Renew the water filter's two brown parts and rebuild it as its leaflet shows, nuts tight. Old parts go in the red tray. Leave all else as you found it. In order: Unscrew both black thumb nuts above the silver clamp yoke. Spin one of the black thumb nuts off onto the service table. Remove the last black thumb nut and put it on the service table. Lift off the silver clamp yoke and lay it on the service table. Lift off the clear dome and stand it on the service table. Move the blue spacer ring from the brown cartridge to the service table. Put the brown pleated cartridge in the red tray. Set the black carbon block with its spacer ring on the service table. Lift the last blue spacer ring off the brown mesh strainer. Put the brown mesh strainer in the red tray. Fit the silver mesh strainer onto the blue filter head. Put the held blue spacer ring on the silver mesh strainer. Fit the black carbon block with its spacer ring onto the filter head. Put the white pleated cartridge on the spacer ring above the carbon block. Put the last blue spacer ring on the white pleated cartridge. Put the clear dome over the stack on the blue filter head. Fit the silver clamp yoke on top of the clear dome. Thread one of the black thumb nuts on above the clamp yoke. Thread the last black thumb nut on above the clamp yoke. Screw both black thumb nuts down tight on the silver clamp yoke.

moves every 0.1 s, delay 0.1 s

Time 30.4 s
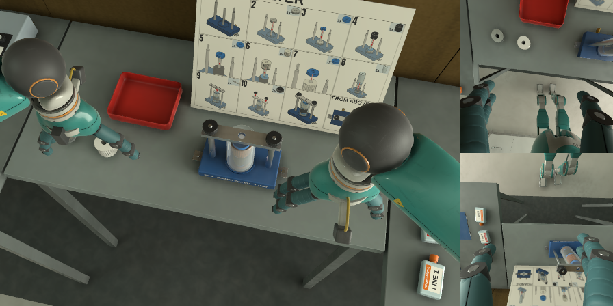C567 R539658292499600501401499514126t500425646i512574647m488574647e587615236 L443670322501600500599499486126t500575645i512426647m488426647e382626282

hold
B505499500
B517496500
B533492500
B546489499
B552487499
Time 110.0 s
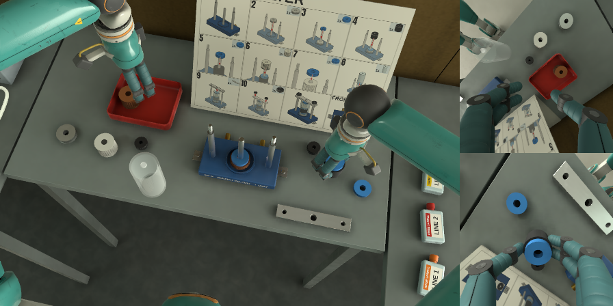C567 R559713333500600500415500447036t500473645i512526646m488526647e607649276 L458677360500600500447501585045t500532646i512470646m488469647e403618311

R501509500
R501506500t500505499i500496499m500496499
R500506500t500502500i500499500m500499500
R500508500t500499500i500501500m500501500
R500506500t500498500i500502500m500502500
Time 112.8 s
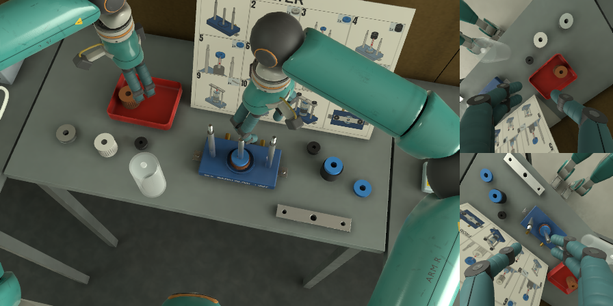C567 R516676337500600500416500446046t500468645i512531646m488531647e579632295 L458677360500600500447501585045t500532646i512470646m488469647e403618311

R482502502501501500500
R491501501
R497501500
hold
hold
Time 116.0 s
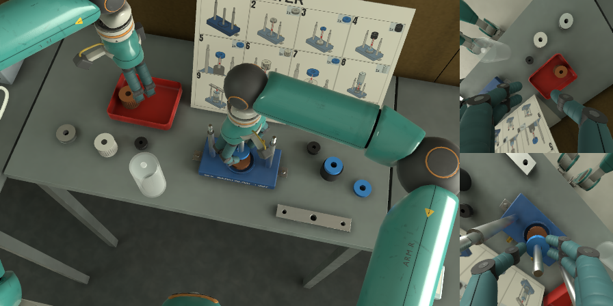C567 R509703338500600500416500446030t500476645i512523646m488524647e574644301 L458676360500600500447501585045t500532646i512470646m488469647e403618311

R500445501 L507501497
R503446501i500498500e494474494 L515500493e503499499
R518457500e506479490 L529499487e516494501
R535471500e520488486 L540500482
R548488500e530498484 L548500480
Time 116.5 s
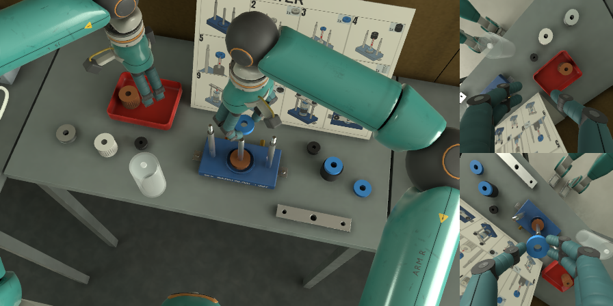C567 R512675338500600500416500446030t500476645i512523646m488524647e573632297 L465676357501600500447501585045t500532646i512470646m488469647e407617311

R554499500e537504480 L550500479
R556506500e538507478 L549500478
R555508499i500497499e535507477 L548499478
R554509499 L549499478
R550509500t500506498 L547501479
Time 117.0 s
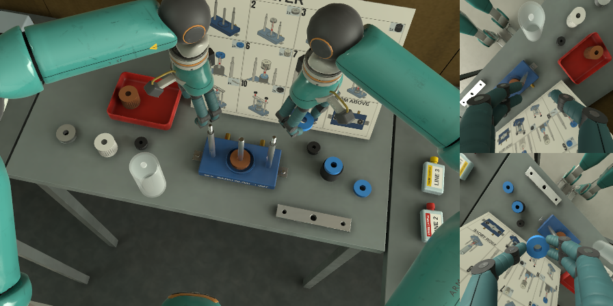C567 R540674338499600500416499446030t500476645i512523646m488524647e592633286 L490676345500600500447500585045t500532646i512470646m488469647e424613312

R538505501 L539500483
R525504500 L529500487501500499500
R511502500500500499500 L517500493
R503501500 L508500496
L503500499
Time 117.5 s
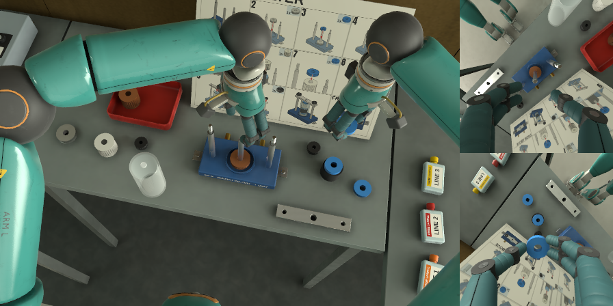C567 R558677337500600500416499446030t500477645i512523646m488524647e601636278 L509677337500600500447500585045t500532646i512470646m488469647e439613310

hold
hold
hold
hold
L499507500500500501500
L499517500
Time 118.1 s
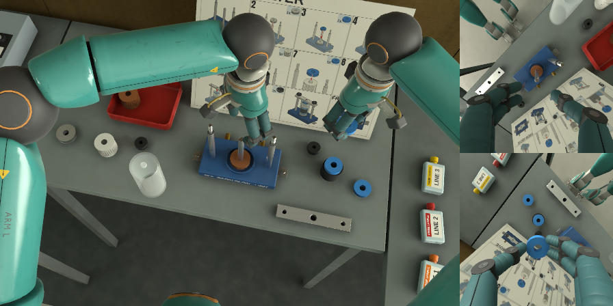C567 R558677337500600500416500446030t500477645i512523646m488524647e601636279 L509677337501600500447500585045t500532646i512470646m488469647e440613310

L500532500
L500543500
L500550501
L500551500
L499548500
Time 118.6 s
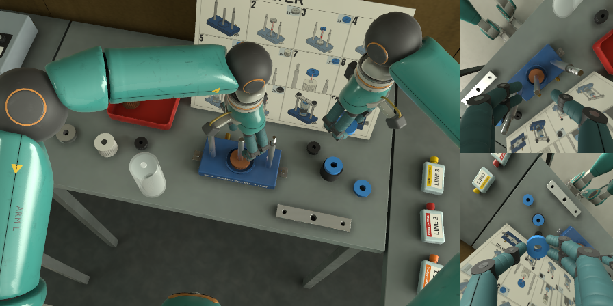C567 R557677337500600500416500446030t500477645i512523646m488524647e601636279 L509694337500600500447500585045t500532646i512470646m488469647e440620314

L499542499
L500529500
L500517500
L500507500
hold
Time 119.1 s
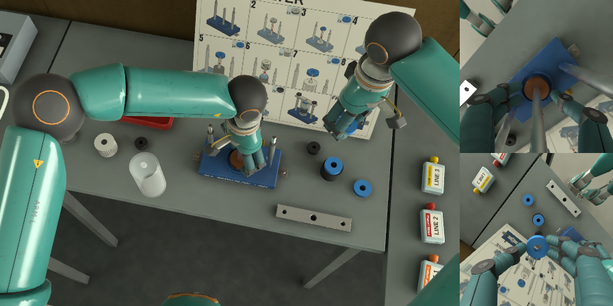C567 R557677337500600500416500446030t500477645i512523646m488524647e601636279 L509713337500600500447500585045t500532646i512470646m488469647e442629318

L500500500
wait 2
L500503501
L499507501
L499510501
L500510500
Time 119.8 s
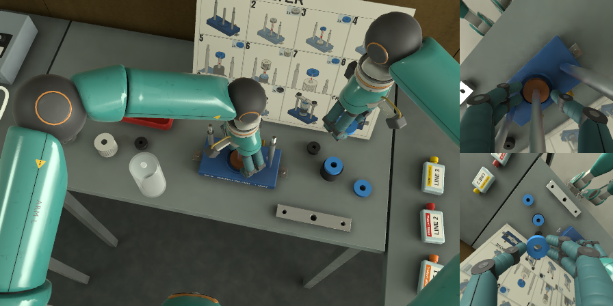C567 R557677337500600500416500446030t500477645i512523646m488524647e601636279 L509715337500600500447500585045t500532646i512470646m488469647e442630319

L500509500
Lt500495500i500504501m500504501
L499508501500500501500
Lt500499500
L499509502i500504501m500504501
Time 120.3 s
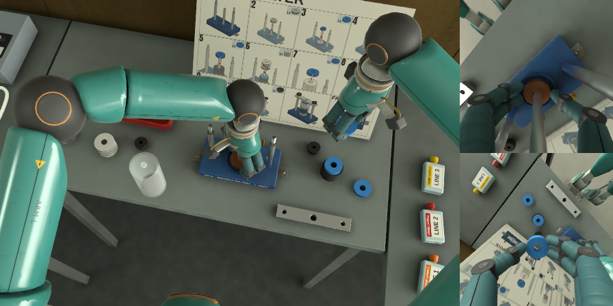C567 R557677337500600500416500446030t500477645i512523646m488524647e601636279 L509716337501600499447501585043t500531646i512472646m488472646e442630319

hold
Li500504500m500504500
Li500504500m500504500
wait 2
Lt500496499i500501500m500501500
Lt500490497i500505499m500505499
Lt500485496i500510498m500510498
Lt500483495i500511498m500511498
hold
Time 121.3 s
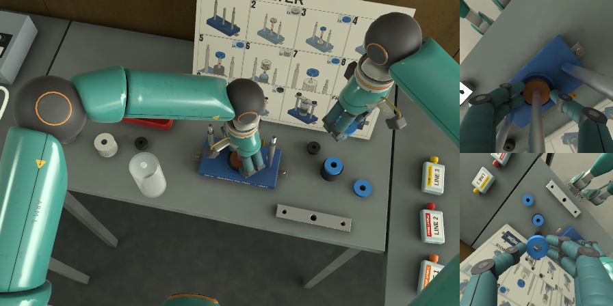C567 R557677337500600500416500446030t500477645i512523646m488524647e601636279 L509716337501600499447501585037t500529645i512475645m488475645e442631319

hold
hold
R500500501
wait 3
L500506499t500488497i500507499m500507499
L501506498t500489498i500506500m500506500
L501504498t500490498i500505500m500505500
L501502498t500491498i500503500m500503500
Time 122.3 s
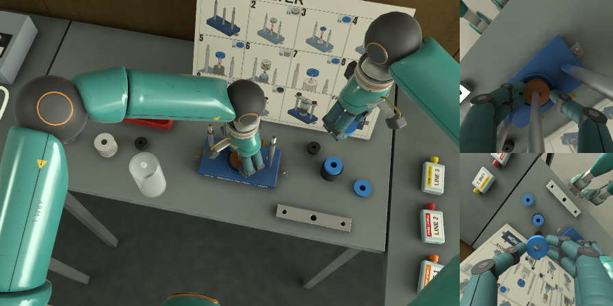C567 R557677337500600500416500446030t500477645i512523646m488524647e600636279 L509716337500600500447500585036t500529645i512476645m488476645e443631319

L501501498t500491498
L501499498i500502500m500502500
L501498498t500492498
L501498499m500502500
L501497499
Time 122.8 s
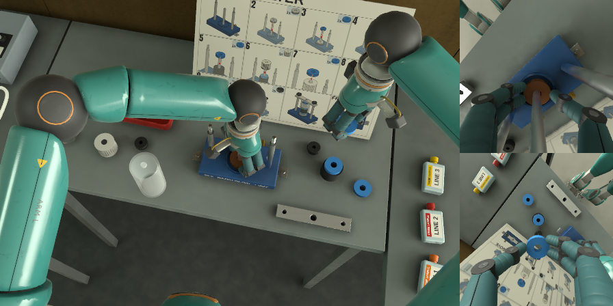C567 R557677337500600500416500446030t500477645i512523646m488524647e601636279 L509716337500600500447500585037t500530645i512476646m488476646e443630319

L500495499t500492498i500504499m500504499
L500493500
L500488500t500493499e500491496
L500476500
L500464500
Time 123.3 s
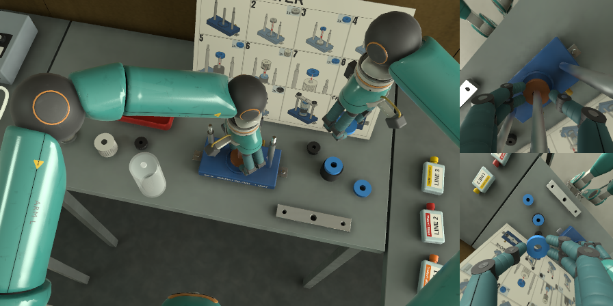C567 R557677337500600500416500446030t500477645i512523646m488524647e601636279 L509711337500600500447500585036t500528645i512475646m488475646e442628318

L501453500
L500447500
L500443500
L498445502
L485457512
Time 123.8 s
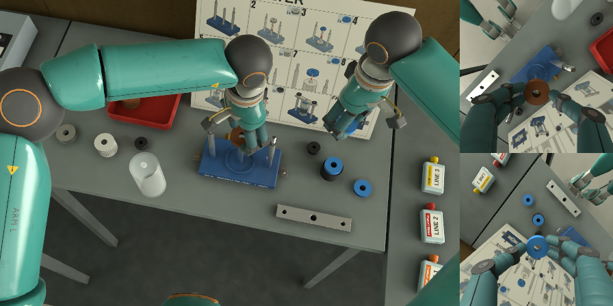C567 R557677337500600500416500446030t500477645i512523646m488524647e601637279 L509684337500600500447500585036t500528645i512475646m488475646e440617313

L470473524500501500500
L460493531499502500500
L457508533500502500500
L458520533500502501500
L460526531500502501500
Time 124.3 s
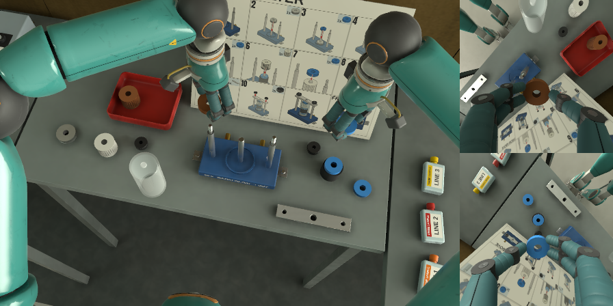C567 R557677337500600500416500446030t500477645i512523646m488524647e601637279 L492677351500600500449500586036t500528645i512475646m488475646e429616313

L462532529e479516508
L463534528500502500500e481516507
L464535528
L465536527500502500500
L466535526501502500500
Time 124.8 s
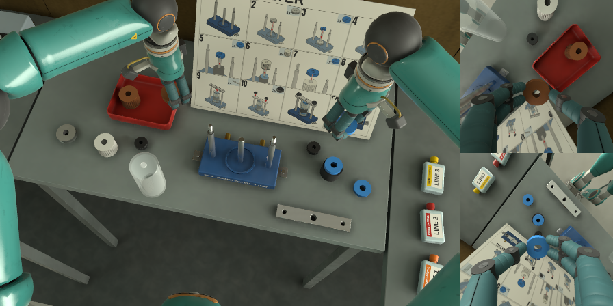C567 R557677337500600500416500446030t500477645i512523646m488524647e601636279 L472695367500600499452501588036t500528645i512475646m488475646e418626318

L468533525501502500500
L475526519
L484516512500502501500
L492507506
hold
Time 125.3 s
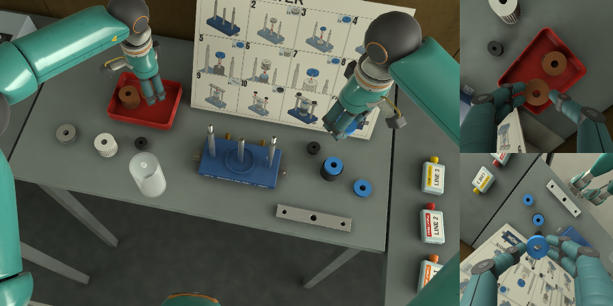C567 R557677337500600500416500446030t500477645i512523646m488524647e600636279 L459708377500600499455500590036t500528645i512475646m488475646e413636321

hold
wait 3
L501505499501499499500
L502509499
L501509499
L501508499
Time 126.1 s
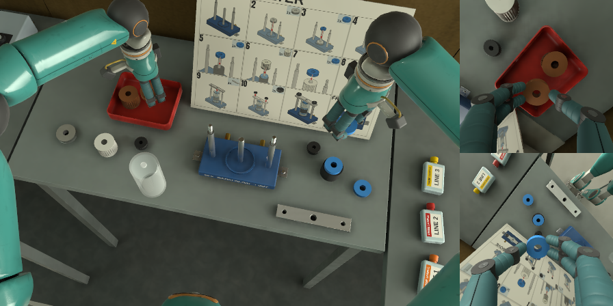C567 R557677337500600500416500446030t500477645i512523646m488524647e600636279 L459710377500600501455500589036t500528645i512475646m488475646e412636321

L500517500
L500525500t500495499i500504499m500504499
L499522500t500498500i500501500m500501500
L500513500t500501500i500499500m500499500
Lt500502500i500498500m500498500
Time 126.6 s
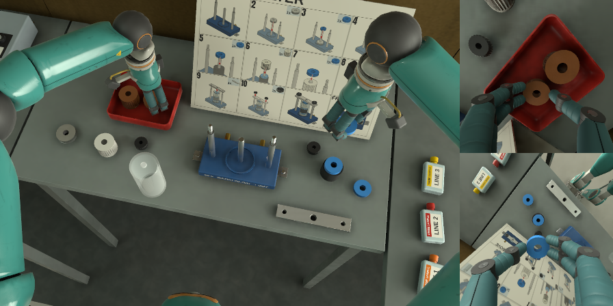C567 R557677337500600500416500446030t500477645i512523646m488524647e600636279 L460719377500600500455500589037t500529645i512475646m488475646e412641322

Lt500503500i500497500m500497500
Rt500505499m500494498 L500500500t500504500i500496500m500496500
Lt500503500i500495500m500495500
hold
Li500497500m500497500
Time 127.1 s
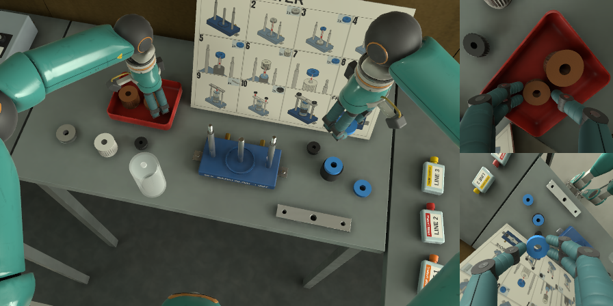C567 R557677337500600500416500446030t500476645i512523646m488524646e600636279 L460720377500600501455500589046t500533646i512471646m488471646e412641323

hold
hold
L500493500
L500485500
L498471499
L494462497t500502500i500498500m500498500
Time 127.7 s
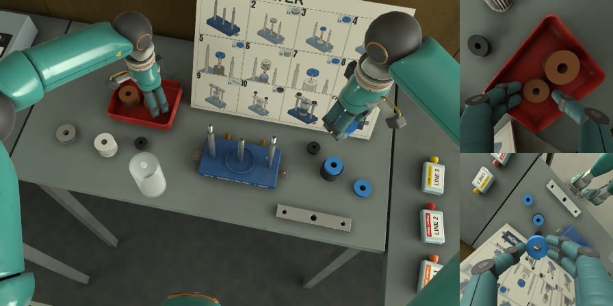C567 R557677337500600500416500446030t500476645i512522646m488523646e600636279 L460717377500600501455500589049t500534646i512468646m488468646e412640322

L481465493500498500500
L467476487499497500500t500501500e470482485
L458491484499496500500e463487482
L454501482500496500500e460493481
Re500498499 L453508481500496500500
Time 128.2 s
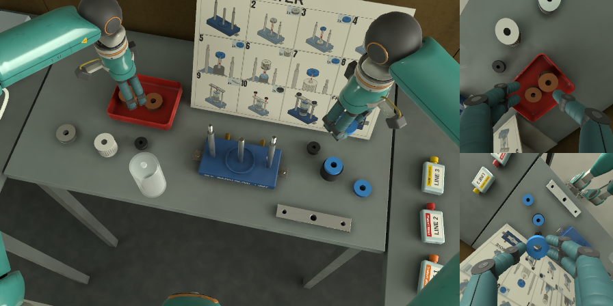C567 R557677337500600500416500446030t500476645i512522646m488523646e601637279 L447703372501600501451500587052t500535646i512466646m488466646e400631316

L454510482499496500500
L454513482499496500500
L454514482499496500500
L457513482500496500500
L460512484500497500500
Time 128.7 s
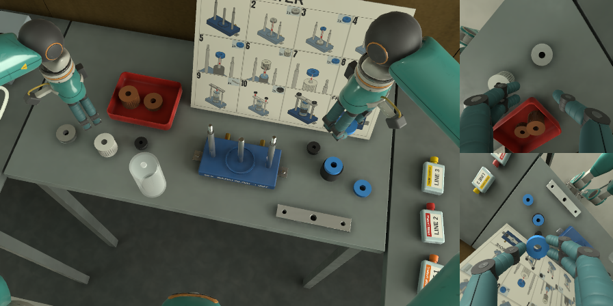C567 R557677337500600500416500446030t500476645i512522646m488523646e600636279 L422709363501600500445500583052t500535646i512466646m488466646e379632305

L470509488500497500500
L481506492500496501500
L491503497
hold
hold
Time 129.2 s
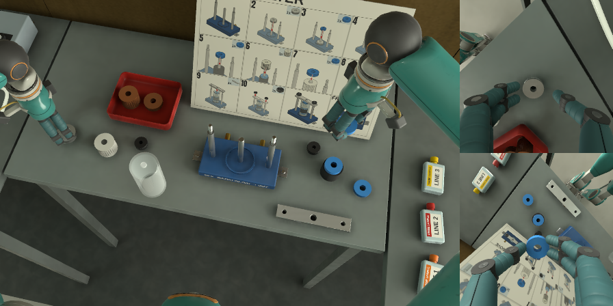C567 R557677337500600500416500446030t500476645i512522646m488523646e600636279 L408713357500600501440499580052t500535646i512466646m488466646e370634297

hold
hold
L506504500499500500500
L510509500
L507515501
L502518501t500496500i500504500m500504500
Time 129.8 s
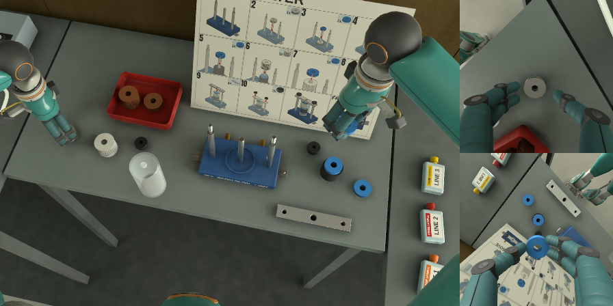C567 R557677337500600500416500446030t500476645i512522646m488523646e600636279 L410715357500600500440500580052t500535646i512466646m488466646e371634298

L500515500t500489500i500511500m500511500
L500509500t500496499i500502500m500502500
L500504499t500498500i500502500m500502500
Lt500499500i500504500m500505500
Ri500497499m500495499 L500500500t500501500i500505500m500505500
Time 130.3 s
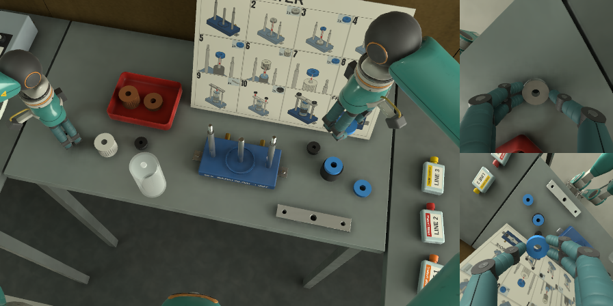C567 R557677337500600500416500446030t500476645i512522646m488523646e600636279 L411721358500600500440500580041t500529645i512471646m488471646e372637300

Lm500505500
Lt500497500i500500499m500501500
Lt500492498i500501499m500502499
Lt500490498i500503499m500503499
Lt500492498m500505498
Li500505500
